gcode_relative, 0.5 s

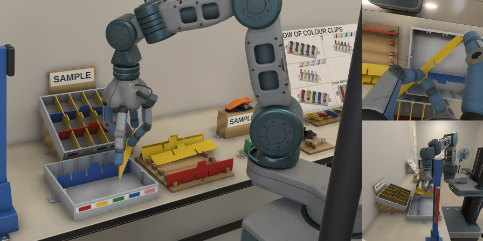R 459 300 128, 2 -3 -100, 60 80 -1, 0, tips 0 -9 156, 100 0 154, 0 8 156, -97 0 156. Camera -513 776 636, 78 -50 -39, -52 -85 5

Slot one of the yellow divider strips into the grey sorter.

G91 G1 X15.4 Y95.0 Z-6.0 A-0.4 B-0.8 C28.5 S0.0
M100 (index) -1.6 0.0 0.9
